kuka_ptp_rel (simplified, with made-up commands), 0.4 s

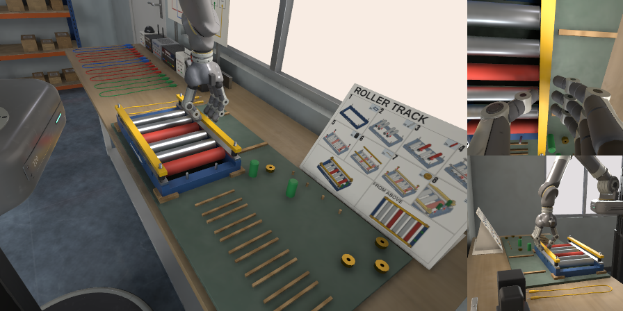R joints -33 48 18 95 -36 44 34, 476 427 933, 6 1 -100, 94 33 6, 24, tips 0 -25 176, 30 22 179, 0 22 178, -30 22 178. Torso joints 871. Base. Camera 341 -391 1363, 24 78 -58, 97 -24 8

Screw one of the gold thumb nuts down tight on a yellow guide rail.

PTP_REL {A1 2.86, A2 -2.43, A3 1.55, A4 -0.18, A5 0.91, A6 4.35, A7 -5.16}
GRIP(23.7)
SET_middle({middle_x 0.0, middle_y 1.3, middle_z 0.1})
